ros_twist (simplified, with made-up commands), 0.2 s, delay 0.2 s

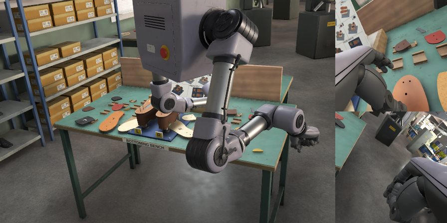R 307 -290 221, 16 -1 -99, 97 19 16, 0, tips 21 45 81, 20 47 125, 5 43 75, -11 40 66, -27 37 60. L 473 343 102, 16 -1 -99, -65 -76 -9, 79, tips 15 0 125, 25 -94 126, 5 -94 125, -11 -40 66, -27 -38 59. Base. Camera -599 -882 837, 48 78 -40, 84 -54 -7

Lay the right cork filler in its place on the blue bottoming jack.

right_twist: {linear: {x: 0.000, y: 0.000, z: 0.000}, angular: {x: 0.00, y: 0.00, z: 0.00}}
right_gripper: {position: 0.000}
right_thumb: {thumb_x: 0.000, thumb_y: 0.000, thumb_z: 0.000}
right_index: {index_x: 0.000, index_y: 0.000, index_z: 0.000}
right_middle: {middle_x: 0.000, middle_y: 0.000, middle_z: 0.000}
right_ring: {ring_x: 0.000, ring_y: 0.000, ring_z: 0.000}
right_little: {little_x: 0.000, little_y: 0.000, little_z: 0.000}
left_twist: {linear: {x: 0.114, y: -0.149, z: -0.054}, angular: {x: -0.09, y: 0.01, z: -0.65}}
left_gripper: {position: 0.079}
left_thumb: {thumb_x: 0.000, thumb_y: 0.000, thumb_z: 0.000}
left_index: {index_x: 0.000, index_y: 0.000, index_z: 0.000}
left_middle: {middle_x: 0.000, middle_y: 0.000, middle_z: 0.000}
left_ring: {ring_x: 0.000, ring_y: 0.000, ring_z: 0.000}
left_little: {little_x: 0.000, little_y: 0.000, little_z: 0.000}
cmd_vel: {linear: {x: 0.000, y: 0.000}, angular: {z: 0.00}}
